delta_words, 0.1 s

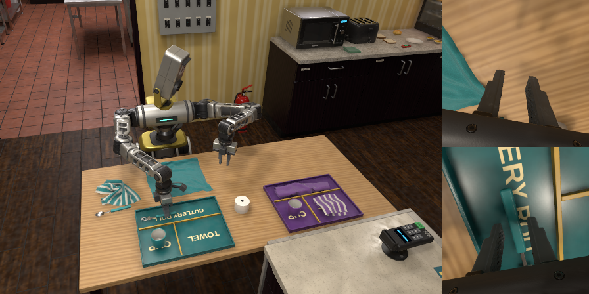R -198 1148 1084, 3 100 -7, 33 -7 -94, 30. L 62 1072 1359, 1 100 0, 95 0 -31, 28. Base. Camera 1178, 2 58 81, 100 -4 0

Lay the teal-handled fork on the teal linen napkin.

R right 1 down 6 near 1 tipaway 0 L right 0 open 1
